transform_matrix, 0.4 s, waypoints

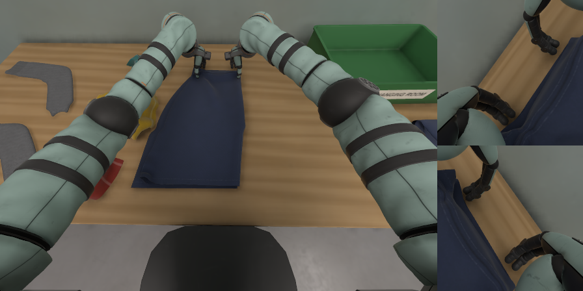R 742 -66 22, -4 -1 -100, 97 23 -4, 50, tips 13 8 104, 18 71 105, 3 71 105. L 746 70 21, -4 1 -100, -97 24 4, 50, tips 12 -8 104, 18 -71 105, 3 -71 105. Base. Head 0 48. Camera 196 0 447, 46 0 -89, 0 -100 0
right matrix: -0.234 0.971 -0.039 0.742 0.972 0.234 -0.008 -0.066 0.002 -0.040 -0.999 0.022; gripper: 0.050; thumb: 0.013 0.008 0.104; index: 0.018 0.071 0.105; middle: 0.003 0.071 0.105
left matrix: -0.239 -0.970 -0.041 0.746 -0.971 0.239 0.010 0.070 0.000 0.042 -0.999 0.021; gripper: 0.050; thumb: 0.012 -0.008 0.104; index: 0.018 -0.071 0.105; middle: 0.003 -0.071 0.105
base: 0.000 0.000 0.000
head: -0.001 0.839

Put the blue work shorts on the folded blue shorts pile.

right matrix: -0.233 0.971 -0.043 0.744 0.972 0.233 -0.010 -0.066 0.000 -0.044 -0.999 0.021; index: 0.019 0.071 0.105; middle: 0.004 0.071 0.105
left matrix: -0.239 -0.970 -0.042 0.749 -0.971 0.238 0.013 0.071 -0.002 0.044 -0.999 0.020; thumb: 0.012 -0.009 0.104; middle: 0.003 -0.072 0.105
head: -0.002 0.839
